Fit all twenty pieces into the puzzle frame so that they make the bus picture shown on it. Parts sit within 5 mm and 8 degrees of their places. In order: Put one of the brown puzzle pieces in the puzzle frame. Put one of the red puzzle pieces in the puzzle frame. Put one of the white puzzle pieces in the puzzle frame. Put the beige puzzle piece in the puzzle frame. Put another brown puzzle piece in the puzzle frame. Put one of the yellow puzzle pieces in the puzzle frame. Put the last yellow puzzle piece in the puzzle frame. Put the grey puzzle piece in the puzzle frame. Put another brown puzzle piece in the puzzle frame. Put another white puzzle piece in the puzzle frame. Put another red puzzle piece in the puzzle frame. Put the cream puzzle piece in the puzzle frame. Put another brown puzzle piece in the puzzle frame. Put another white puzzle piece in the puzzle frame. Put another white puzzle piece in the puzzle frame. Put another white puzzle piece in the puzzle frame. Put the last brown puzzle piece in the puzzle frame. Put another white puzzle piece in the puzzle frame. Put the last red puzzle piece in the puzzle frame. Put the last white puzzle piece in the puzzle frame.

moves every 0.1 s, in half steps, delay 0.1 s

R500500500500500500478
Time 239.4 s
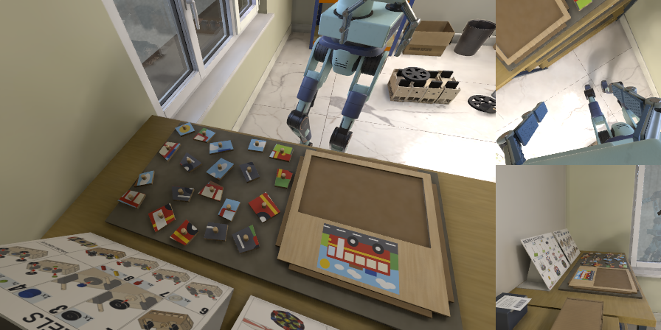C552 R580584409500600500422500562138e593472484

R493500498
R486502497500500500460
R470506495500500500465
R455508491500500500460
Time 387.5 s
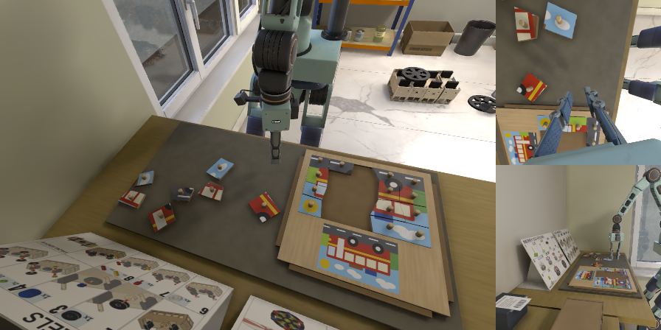C552 R504622352501600499506501600031e525481400

R403500507
R406502507
R410502506
R416500505
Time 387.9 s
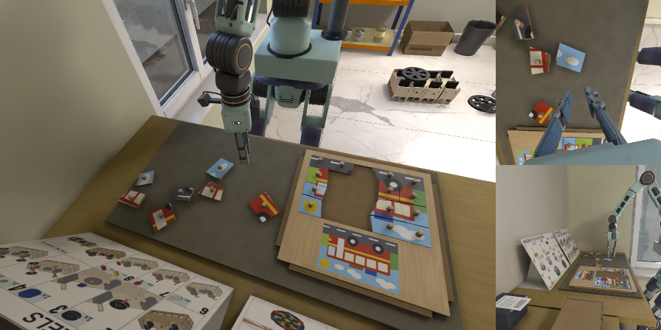C552 R483623354501600499506501600031e515484398

R427504506e459512498
R442510504
R461514503
R474512501
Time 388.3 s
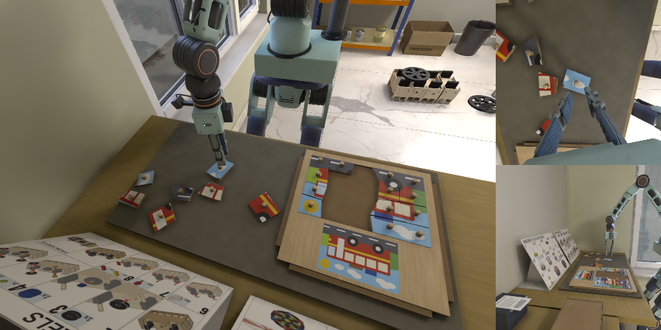C552 R470625355501600499506500600031e507487397

R487510502
R496506500
hold
hold
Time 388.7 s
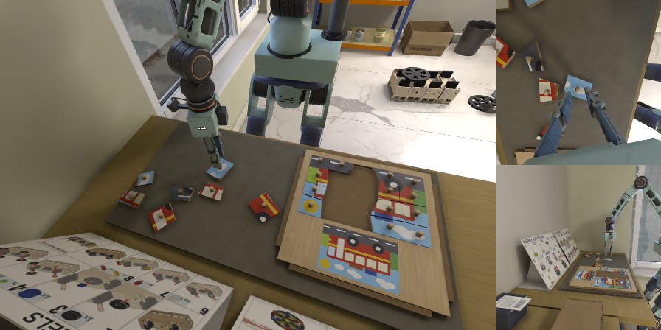C552 R469626355501600499506501600031e505488396

hold
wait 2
R500514500
R500526500
R500532500
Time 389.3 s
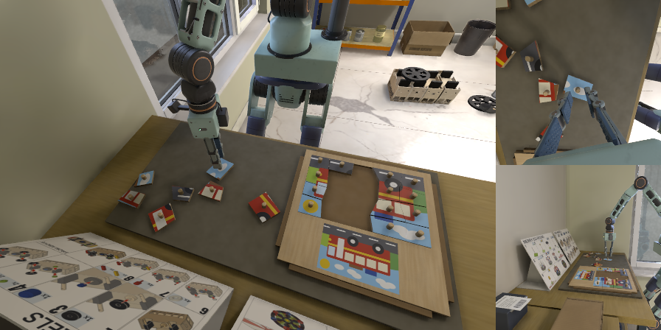C552 R469629355501600499506501600031e504489394

R502530499
R502522499
R500514500
hold
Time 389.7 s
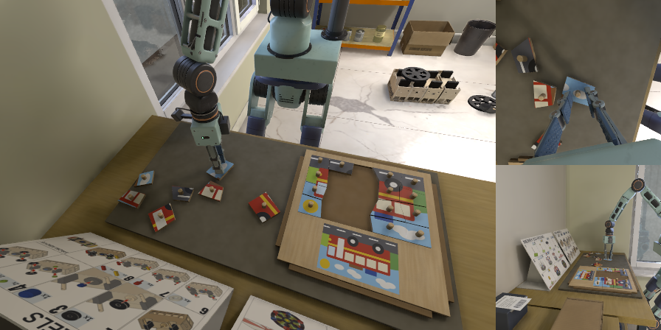C552 R469634355501600499506500600031e503492392

hold
R500500500500500500469
R500500500
hold
hold
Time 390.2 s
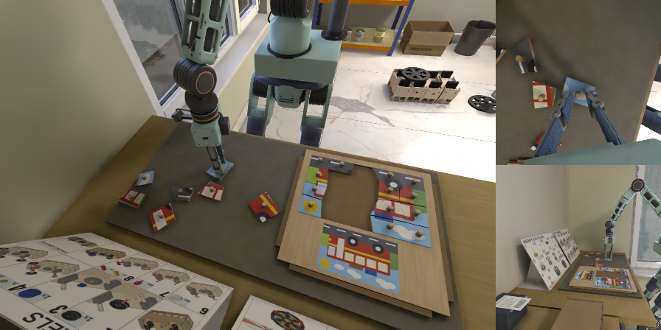C552 R469634355501600499506501600019e503492392

hold
hold
hold
hold
R500488500
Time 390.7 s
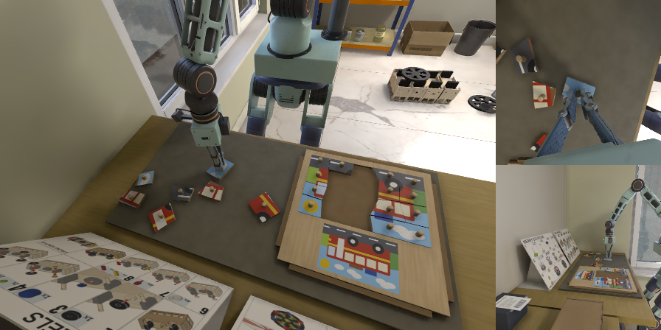C552 R469634355501600499506501600010e503492392

R502476499500498500500
R505466497500492500500
R513464494500486500500
R521466488500478500500
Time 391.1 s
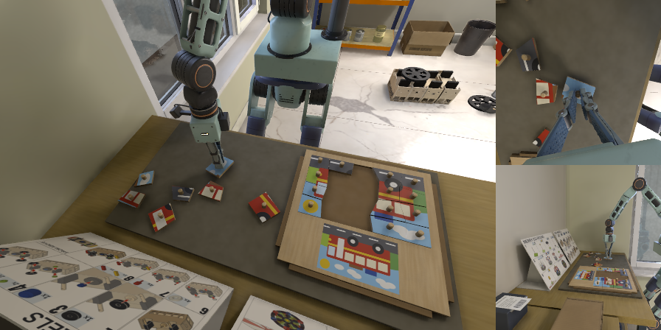C552 R470628354501600499502501600010e505488395

R531472485500468500500
R539480479500464500500
R546488476500464500500
R552494470500464500500
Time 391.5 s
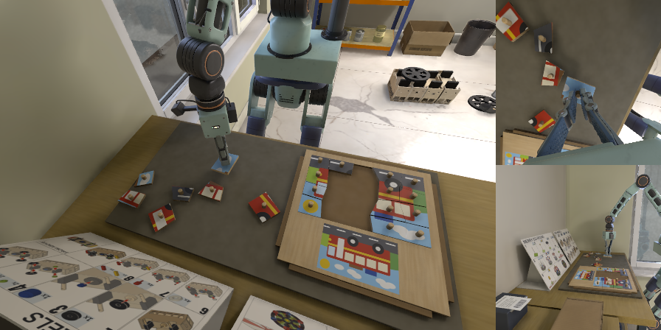C552 R477623350501600499478501598010e509486397

R554498470500466500500
R556500469500466500500
R554500470500464500500
R554498470498464501500
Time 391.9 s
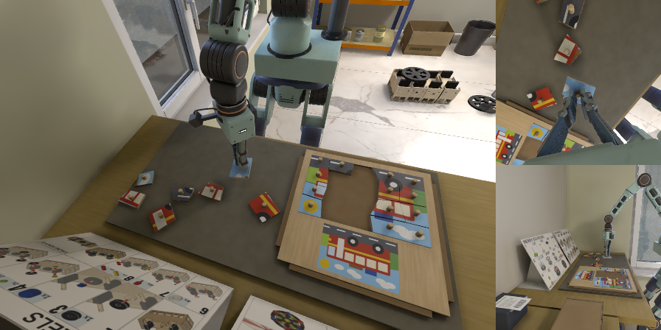C552 R489622344500600500453500588010e513486395

R554498470497464499500
R557500470499464498500
R557500470500464500500
R556500469500466500500
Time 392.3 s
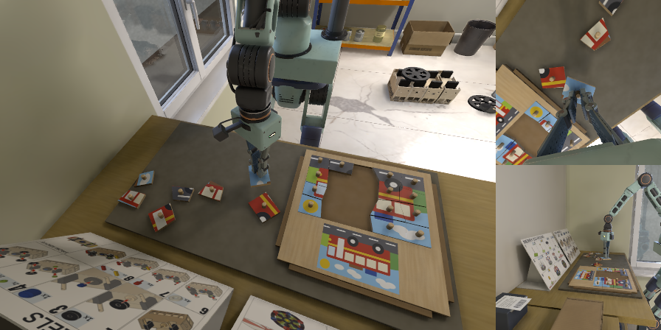C552 R501622337501600499430501571010e517487393

R554500470500466500500
R555500471500464500500
R557498470497464499500
R555500471498466501500
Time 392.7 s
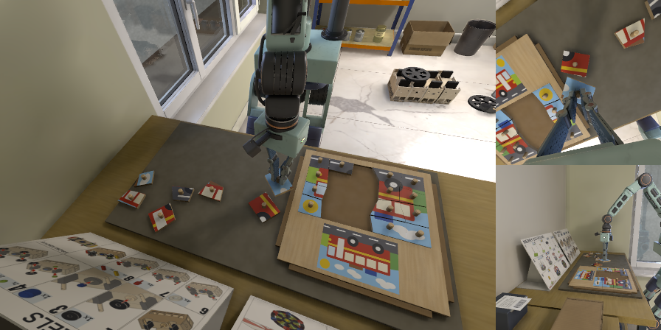C552 R514622330500600499413501550010e520488390

R554500470500464500500
R556500469500464500500
R556498469499464498500
R555500471500464500500
